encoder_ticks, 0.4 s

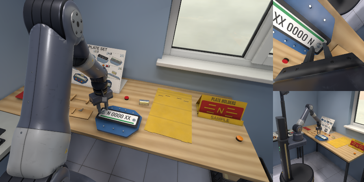R joints -10 45 90 0 45 -45, 507 76 866, 0 0 -100, -82 58 0, 31. Torso joints 515. Base. Camera 3 -216 1426, 78 17 -60, 25 -97 5
1940,2561,3071,2048,2559,1532,31,515,0,0,2048

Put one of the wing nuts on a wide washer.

1940,2559,3071,2048,2561,1532,44,515,0,0,2048
